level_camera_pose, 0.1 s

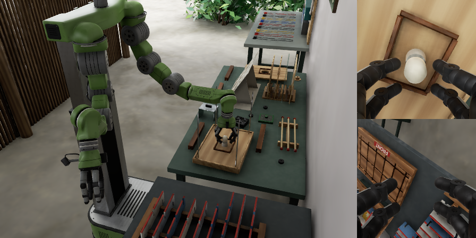R -298 734 711, 8 82 -56, -12 57 81, 46, tips 18 -31 146, 18 31 147, -18 31 147, -18 -31 147. L 216 1007 1368, 0 100 1, 100 0 -4, 39, tips 18 28 147, 18 -28 147, -18 -27 146, -18 28 147. Base. Camera 1085, -2 54 84, 100 4 0
R426684428508582444488557581046t500500500i500500500m500500500r500500500 L554752592500600501600500496039t500500500i500500500m500500500r500500500 B500500500

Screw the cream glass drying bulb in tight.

R426684428508582443488557581046 L554752591500600500600500495039
